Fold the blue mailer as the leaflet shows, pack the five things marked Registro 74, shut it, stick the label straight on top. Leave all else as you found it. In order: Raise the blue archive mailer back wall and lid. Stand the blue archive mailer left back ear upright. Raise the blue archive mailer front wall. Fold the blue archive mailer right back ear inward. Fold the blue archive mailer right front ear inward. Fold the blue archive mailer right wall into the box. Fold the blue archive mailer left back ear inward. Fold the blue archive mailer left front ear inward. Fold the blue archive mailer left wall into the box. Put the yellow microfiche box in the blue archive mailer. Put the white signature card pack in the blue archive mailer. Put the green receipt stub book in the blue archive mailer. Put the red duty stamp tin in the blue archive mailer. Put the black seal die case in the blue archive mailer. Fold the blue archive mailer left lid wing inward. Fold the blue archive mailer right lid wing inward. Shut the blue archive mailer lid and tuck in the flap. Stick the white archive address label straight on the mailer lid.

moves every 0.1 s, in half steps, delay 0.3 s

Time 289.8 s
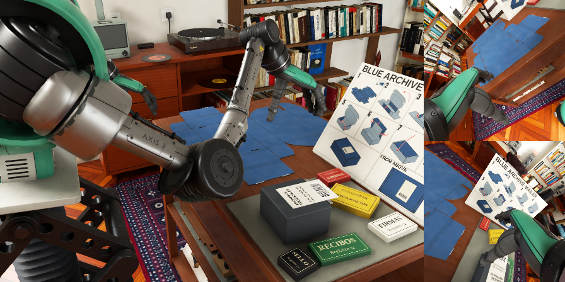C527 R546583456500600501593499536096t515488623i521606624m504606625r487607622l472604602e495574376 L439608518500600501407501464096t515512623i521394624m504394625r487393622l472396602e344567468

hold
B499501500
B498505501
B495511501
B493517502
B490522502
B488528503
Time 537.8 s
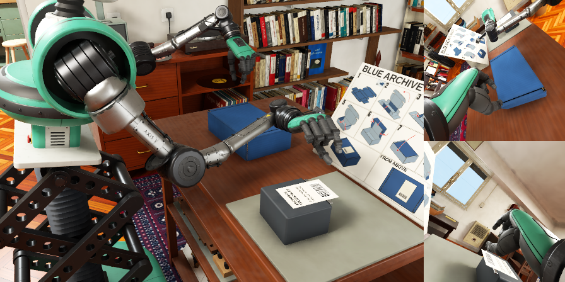C527 R568602434525553419516415450020t515522625i515571625m506543574r490540566l478539560e479608438 L522594558499600500443500582017t515476624i515430625m506456574r490460566l479461560e436581577

R502548490
R502526495
R502508499500500500500
R500498500
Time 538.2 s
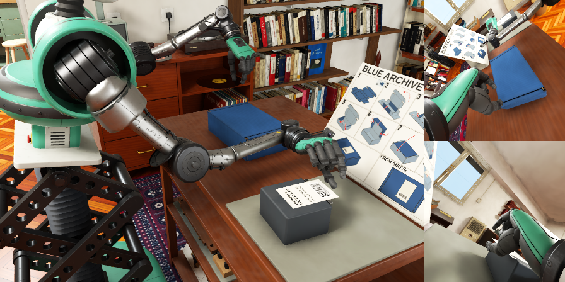C527 R569615430521553418514415449020t515522625i515571625m506543574r490540566l478539560e481606440 L522594558499600500443500582017t515476624i515430625m506456574r490460566l479461560e436581577

hold
R497498499
R484502495
R471504490502500499500
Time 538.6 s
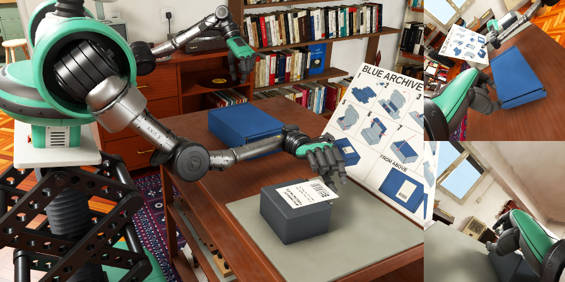C527 R570617429520553418514415449020t515522625i515571625m506543574r490540566l478539560e482605440 L522594558499600500443500582017t515476624i515430625m506456574r490460566l479461560e436581577

R460504487
R460502487501502497500
R472502489
R489502496
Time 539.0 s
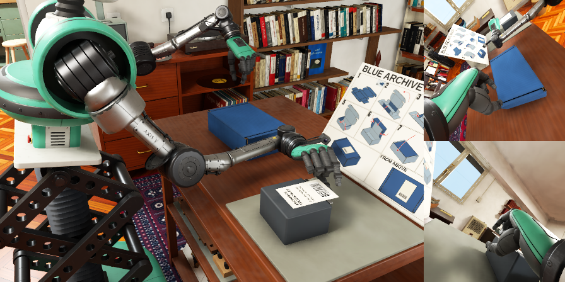C527 R566618428521553418514415448020t515522625i515571625m506543574r490540566l478539560e479608438 L522594558499600500443500582017t515476624i515430625m506456574r490460566l479461560e436581577

L500500500
Rt500503500i500499500
Rt500506500i500496500
hold
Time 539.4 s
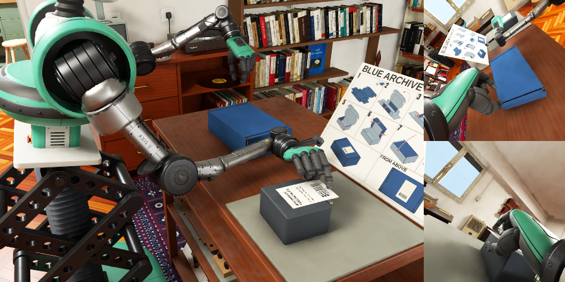C527 R561618426521553418512415448020t515522625i515571625m506543574r490540566l478539560e474611435 L522594558499600500443500582017t515476624i515430625m506456574r490460566l479461560e436581577

Rt500505500i500496500
Rt500505500i500496500
Ri500496500
Rt500504500i500496500
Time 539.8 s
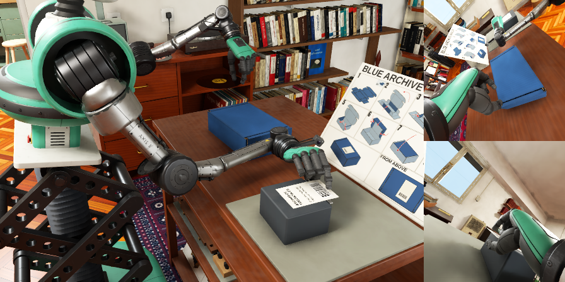C527 R561618427521553418512415448013t515527625i515568625m506543574r490540566l478539560e475611435 L522594558499600500443500582017t515476624i515430625m506456574r490460566l479461560e436581577

Rt500505500i500495500
Rt500505500i500495500
Rt499505500i500495500
Rt500505500i500500499
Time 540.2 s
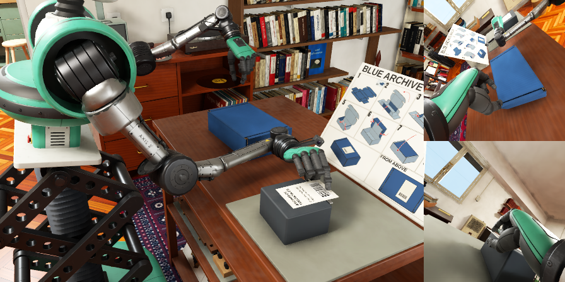C527 R561618427521553418512415448007t515532625i516564625m506543574r490540566l478539560e475611435 L522594558499600500443500582017t515476624i515430625m506456574r490460566l479461560e436581577

Rt500505500
Rt500505500i500501500
Rt500503499i500497500
Rt500507497i501491498m500500498r500500498l500500498
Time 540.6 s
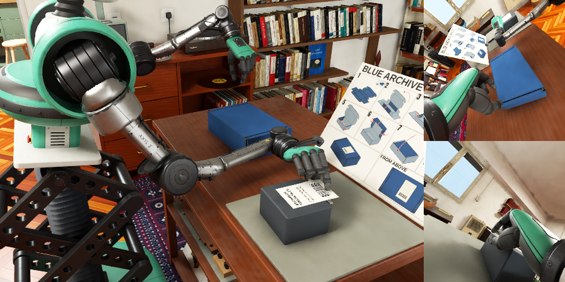C527 R561618427521553418512415448000t515538625i515562625m506544574r490540566l478539560e475611435 L522594558499600500443500582017t515476624i515430625m506456574r490460566l479461560e436581577

Rt500504498i501492498m500500497r500500497
Rt500505498i501492498m500500497l501500497
Ri501491498m500500497r500500497
Rt501506498i502490497m500500497l501501498
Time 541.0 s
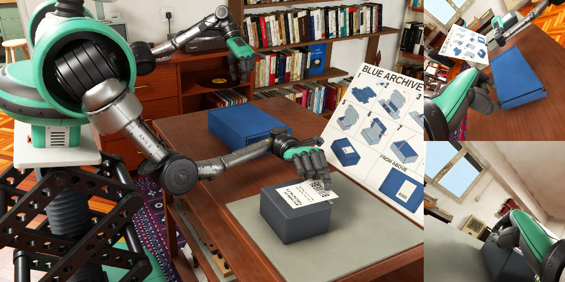C527 R561618427521553418512415448000t515543623i516560625m506544573r490540565l478539559e475611435 L522594558499600500443500582017t515476624i515430625m506456574r490460566l479461560e436581577

Rt501507498i502489497m500500497r500500497l500501498
R505500502t501508497i502489496m500500497r500501498l500501498
R516498505t501509497i502488496m500500497r500501498l500500498
R527496509t502510496i502486495m500500497r500501498l500501498
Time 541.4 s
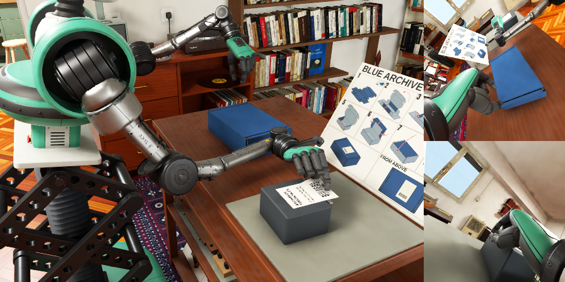C527 R561618427521553418512415448000t515544623i516559625m506544570r490540562l479540556e475611435 L522594558499600500443500582017t515476624i515430625m506456574r490460566l479461560e436581577

R536494513t504512495m500500497r500501498
R536496513i502488495r500501498l500501498
R532494511t503513494m500500498r500501498
R529478508t503512495m500501498
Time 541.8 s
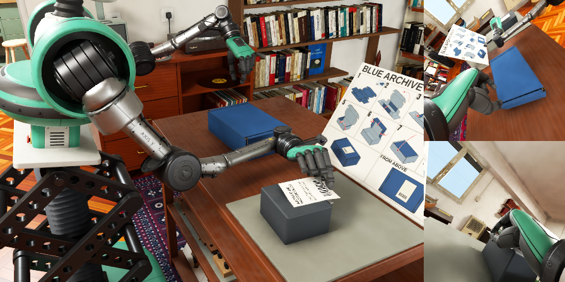C527 R565617428520553418512415448000t515545623i516556624m506544566r490541559l479541554e477609437 L521594558499600500443500582017t515476624i515430625m506456574r490460566l479461560e436581577

R524446508r499501498l500500499
R525418510
R528408511
R524424508
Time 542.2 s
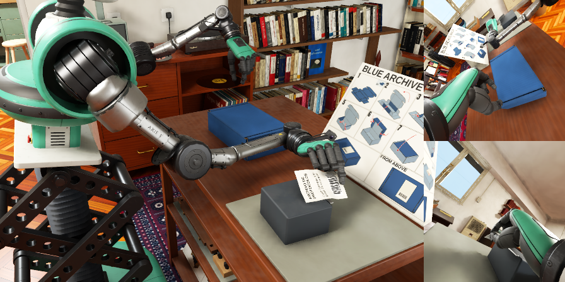C527 R571614430520553418512415448000t515546622i517556624m506545563r490542557l478541552e483604441 L522594558499600500443500582017t515476624i515430625m506456574r490460566l479461560e436581577

R513458503
hold
hold
hold
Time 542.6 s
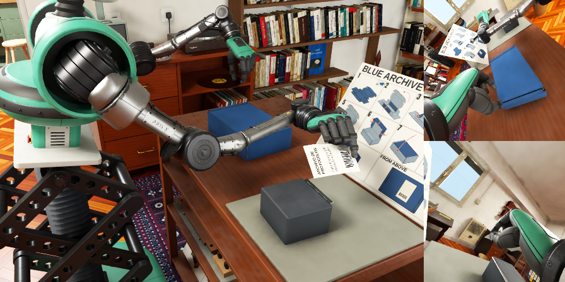C527 R576598432520553418512415448000t515546622i517556624m506545563r490543556l478541551e488600442 L522594558499600500443500582017t515476624i515430625m506456574r490460566l479461560e436581577

R494496514501484502500
R488490530504468504500t504512495
R483490538504460504500
R484488535506460504500e451540478
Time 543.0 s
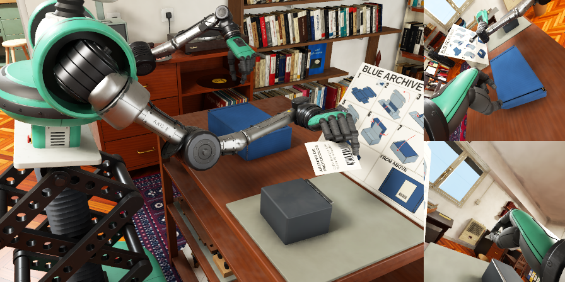C527 R576598432521553418513415448000t515546622i517556624m506545563r490543556l478541551e488599442 L522594558499600500443500582017t515476624i515430625m506456574r490460566l479461560e436581577

R486490534506460504500e457534472
R486488534506460504500e467528465
R486490534504460504500e470524461
R486490534504460504500
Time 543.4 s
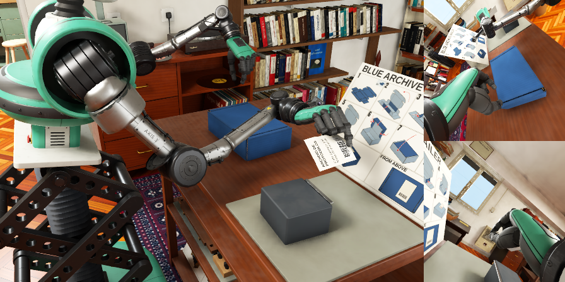C527 R574596439540557429529418451000t515546622i517556624m506545563r490543556l478541551e480607438 L522594558499600500443500582017t515476624i515430625m506456574r490460566l479461560e436581577

R486490534504460504500
R484490535504460504500
R485492537505460506500t505512495
R485492537505460506500
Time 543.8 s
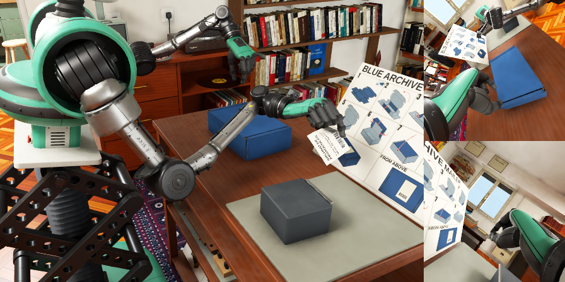C527 R572594447557561445545421458000t515546622i517556624m506545563r490543556l478541551e473612431 L522594558499600500443500582017t515476624i515430625m506456574r490460566l479461560e436581577

R485492537504462507500
R483492538504460507500
R481494538504460507500e488502463
R481494538502460508500
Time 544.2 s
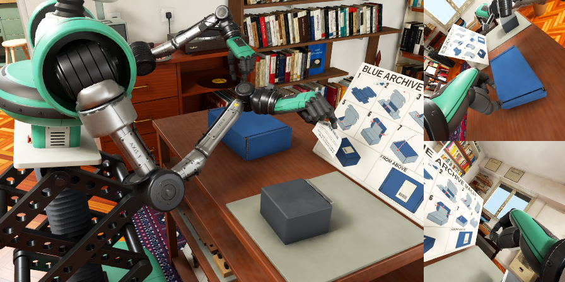C527 R569592455567565464558424470000t515546622i517556624m506545563r490543556l478541551e467615425 L522594558499600500443500582017t515476624i515430625m506456574r490460566l479461560e436581577

R481496538503460510500
R481494538503460510500
R480494541501460511500
R480494541500460509500
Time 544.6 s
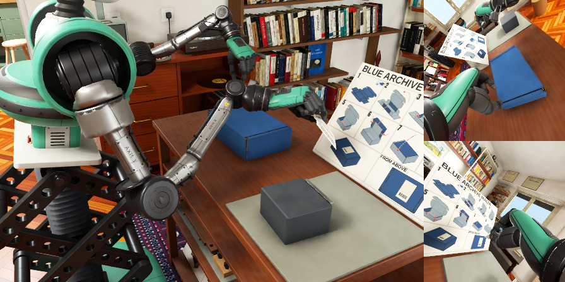C527 R566591464570569484568428487000t515546622i517556624m506545563r490543556l478541551e464616418 L522594558499600500443500582017t515476624i515430625m506456574r490460566l479461560e436581577

R480496541502460508500
R479496539502460508500e511484459
R477496538502460508500e514480457
R475496539503460505500t506513495i501489496e513478455
